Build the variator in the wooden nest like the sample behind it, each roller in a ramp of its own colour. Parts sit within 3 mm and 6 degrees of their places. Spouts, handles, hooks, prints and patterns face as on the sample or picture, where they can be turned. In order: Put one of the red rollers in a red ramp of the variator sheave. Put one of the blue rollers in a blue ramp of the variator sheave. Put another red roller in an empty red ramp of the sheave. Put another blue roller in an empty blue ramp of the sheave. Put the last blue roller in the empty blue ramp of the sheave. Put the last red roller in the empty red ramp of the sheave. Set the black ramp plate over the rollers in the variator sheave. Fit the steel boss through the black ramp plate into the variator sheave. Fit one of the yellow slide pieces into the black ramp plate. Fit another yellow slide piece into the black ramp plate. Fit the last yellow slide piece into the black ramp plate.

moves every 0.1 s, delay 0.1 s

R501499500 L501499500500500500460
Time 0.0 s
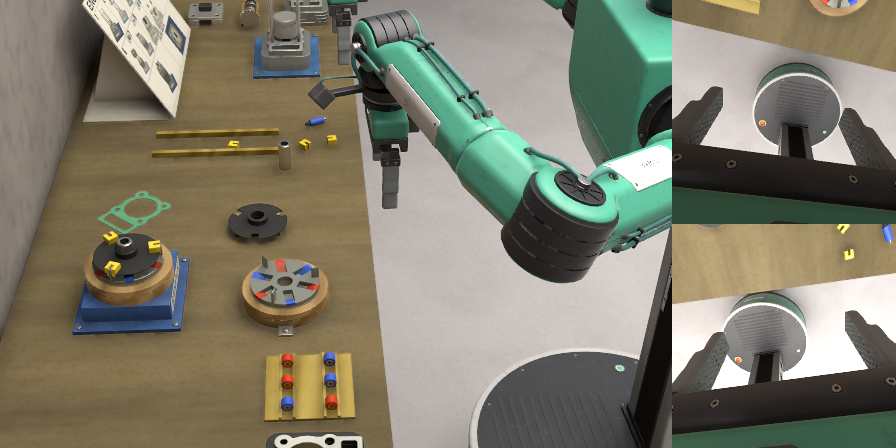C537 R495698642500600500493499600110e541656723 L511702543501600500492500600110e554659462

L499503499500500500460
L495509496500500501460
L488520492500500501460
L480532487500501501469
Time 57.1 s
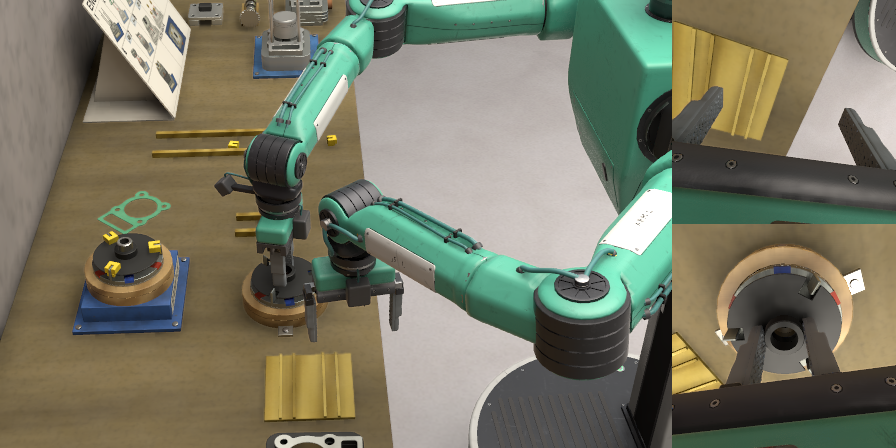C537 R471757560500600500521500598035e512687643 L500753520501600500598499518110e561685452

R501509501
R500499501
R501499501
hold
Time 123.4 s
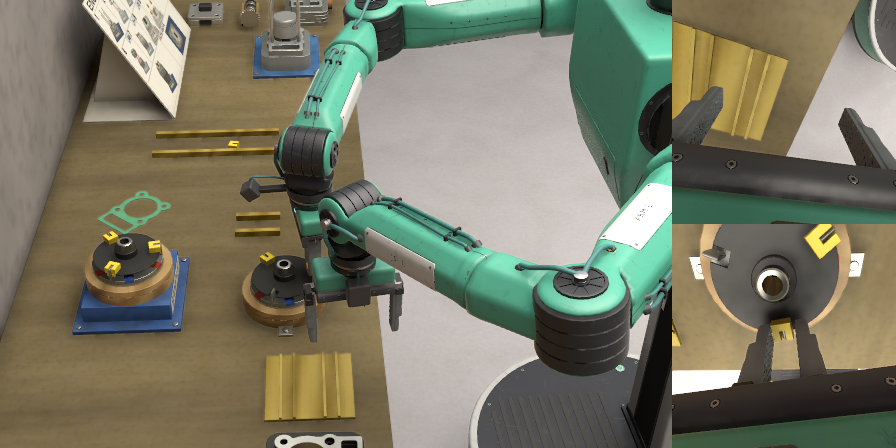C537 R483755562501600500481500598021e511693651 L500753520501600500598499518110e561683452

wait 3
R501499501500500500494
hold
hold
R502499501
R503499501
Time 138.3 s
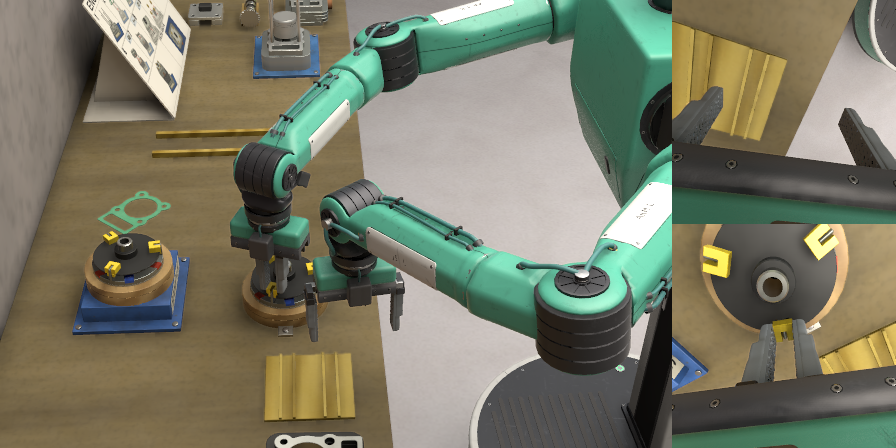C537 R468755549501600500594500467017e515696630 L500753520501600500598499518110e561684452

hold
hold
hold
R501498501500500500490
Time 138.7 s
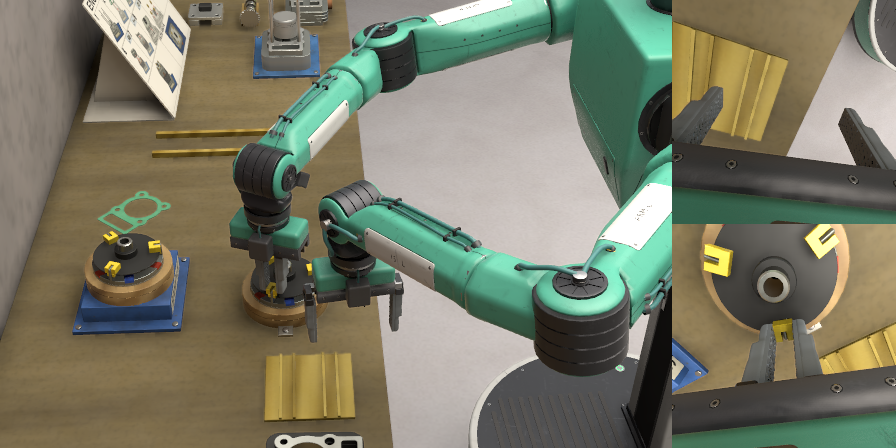C537 R468755549500600500594500467017e515696630 L500753520501600500598499518110e561683452

R502500501
R502503501
R501505501
R501505501
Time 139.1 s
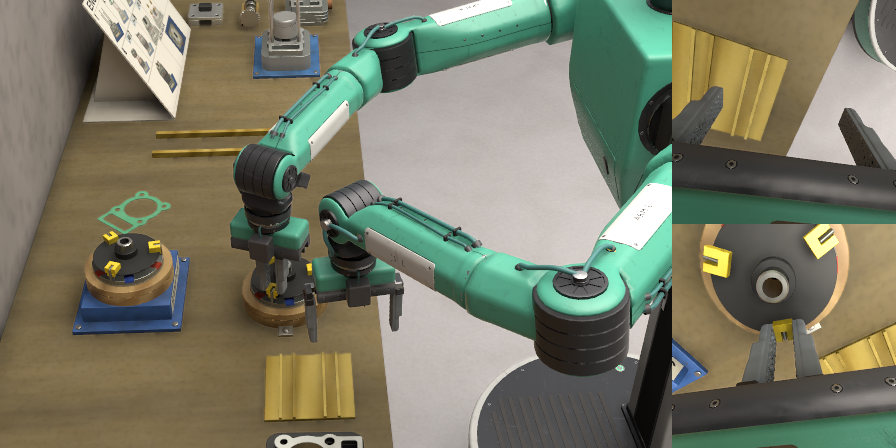C537 R468756549500600501594500467017e515697630 L500753520501600500598499518110e561683452

R501506501
R501508501
R501510501
R501513501
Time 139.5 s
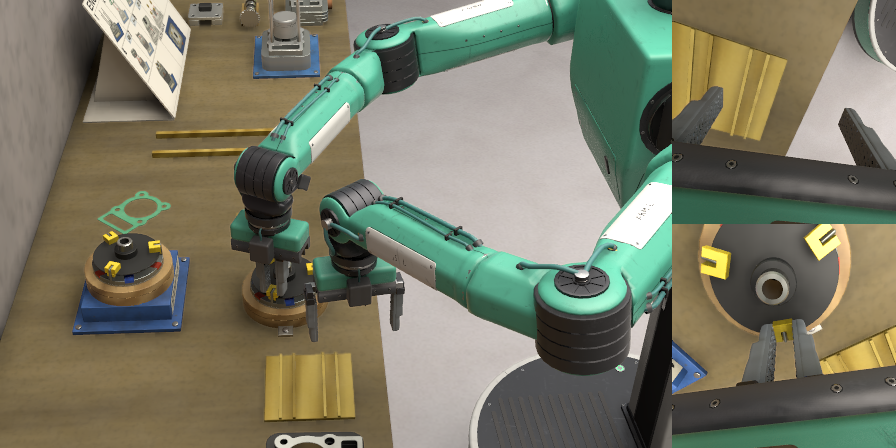C537 R468756549500600501594500467017e516697629 L500753520501600500598499518110e561683452

R501515501
R500500501500500500500
hold
hold
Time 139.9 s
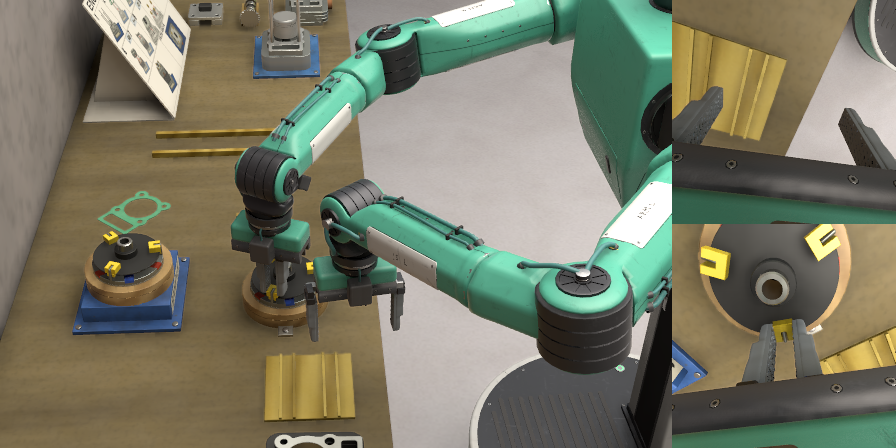C537 R468756549500600502594501467017e516697629 L500753520501600500598499518110e560684452

R501501501499500500500
hold
hold
R502499501499500500500
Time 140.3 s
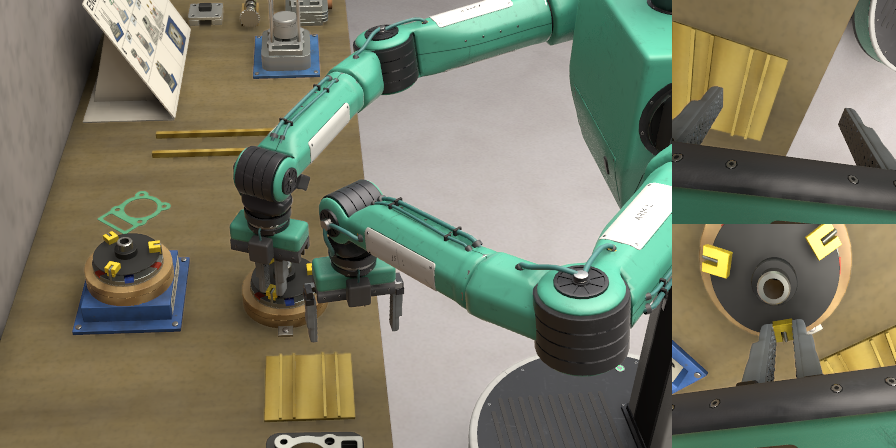C537 R468756549500600501594500467017e516697629 L500753520501600500598499518110e561683452

R502497501
hold
R501497501500500500510
R501497501500500500506
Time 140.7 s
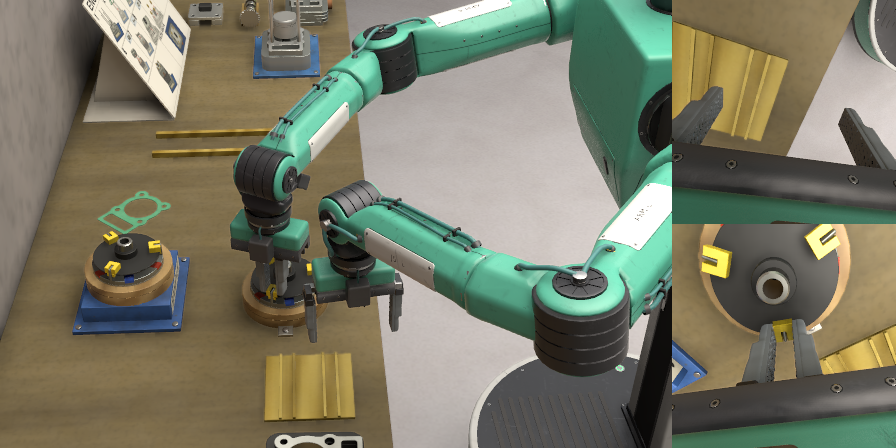C537 R468756549500600500594500467018e515697630 L500753520501600500598499518110e561683452

hold
hold
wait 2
R501498501
R501493501
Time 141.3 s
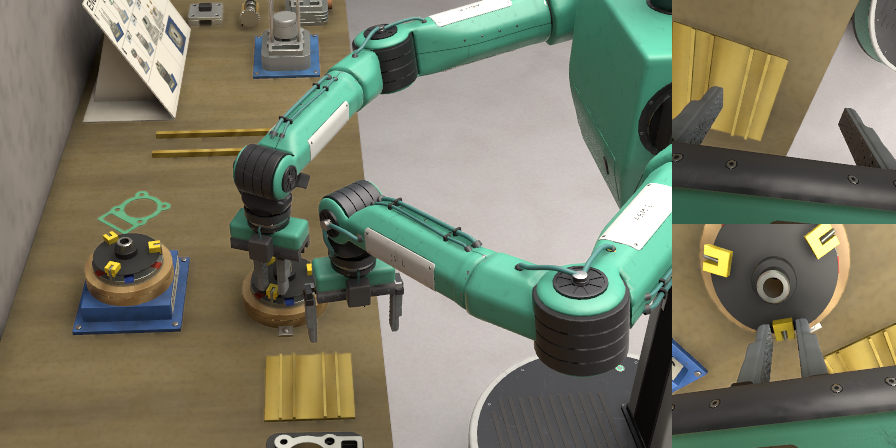C537 R468755549500600500594500467023e515697630 L500753520501600500598499518110e561683452

R502485501
R502472503
R503462505500500500540e499493502
R503457509500500500540e500504502
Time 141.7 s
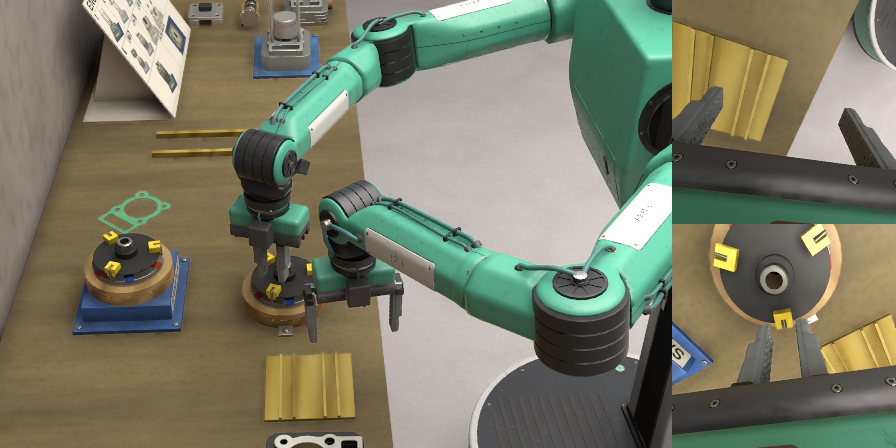C537 R468745550500600500594500467031e515694631 L500753520501600500598499518110e561683452

R504459511500500500540e501510501
R503468509500500500540e501505499
R502479506500500500539e501501498
R502491503
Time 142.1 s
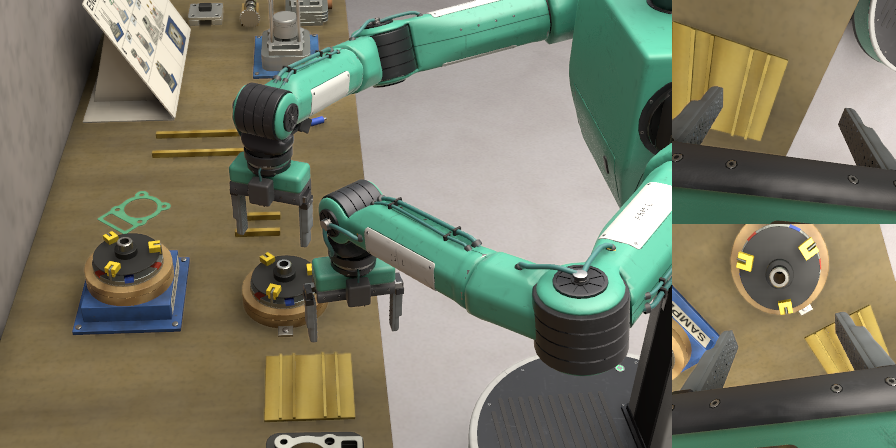C537 R469731553500600500594500467110e515696633 L500753520501600500598499518110e561683452

hold
hold
hold
hold
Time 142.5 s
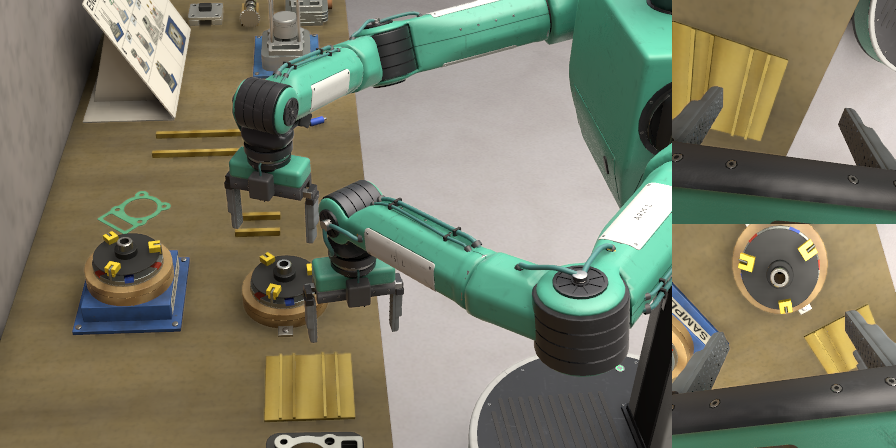C537 R469731553500600500594500467110e515696633 L500753520501600500598499518110e561683452

hold
hold
hold
hold
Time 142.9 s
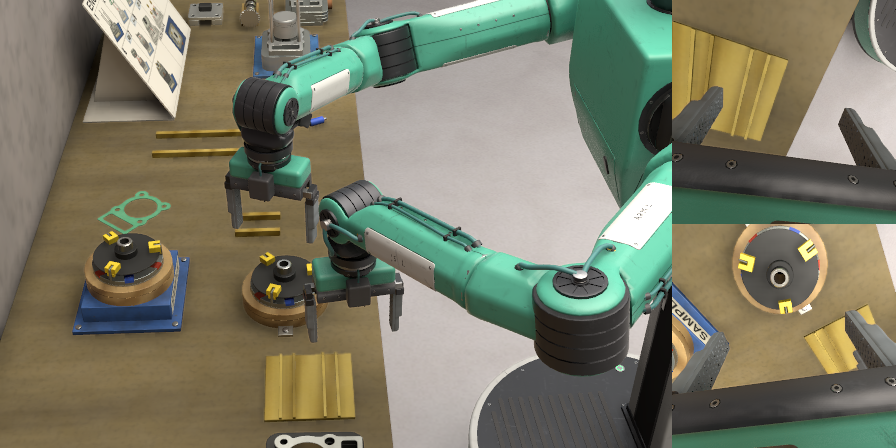C537 R469731553500600500594500467110e515696633 L500753520501600500598499518110e561683452

hold
hold
hold
hold
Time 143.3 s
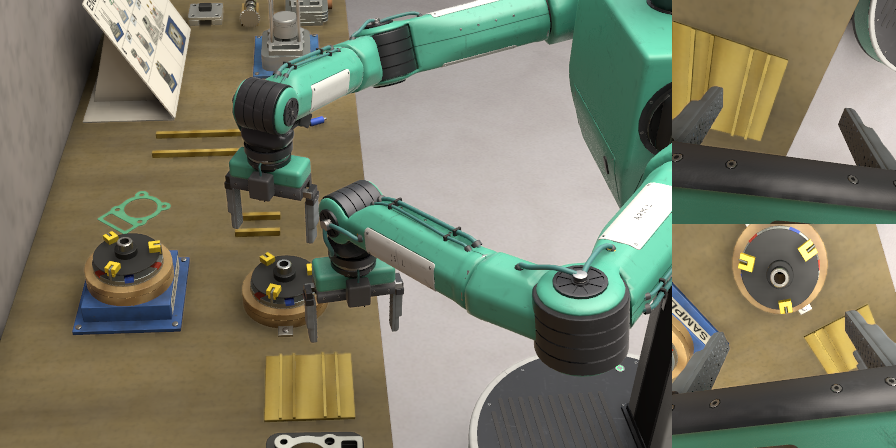C537 R469731553500600500594500467110e515696633 L500753520501600500598499518110e561683452

done
